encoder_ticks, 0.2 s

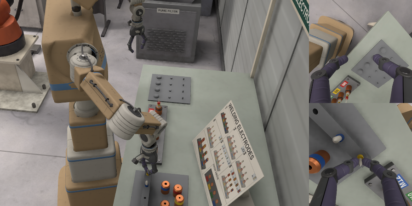R joints 84 69 -125 113 -52 -17 9, 250 -425 59, 0 0 -100, -50 87 0, 3, tips 0 -10 146, 0 9 147. L joints 112 46 -119 128 -71 4 15, 309 298 221, 0 0 -100, 89 45 0, 49, tips 0 33 146, 0 -33 147. Torso joints 656. Base. Camera 69 -1307 1245, 16 73 -66, 98 -18 4
2999,2829,621,3329,1461,1852,2148,3,0,-10,146,0,9,147,3328,2575,692,3500,1243,2097,2219,49,0,33,146,0,-33,147,656,0,0,2048

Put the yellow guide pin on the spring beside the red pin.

2999,2829,621,3328,1461,1852,2148,0,0,-4,144,0,1,143,3328,2575,692,3500,1243,2097,2220,50,0,33,146,0,-33,147,656,0,0,2048
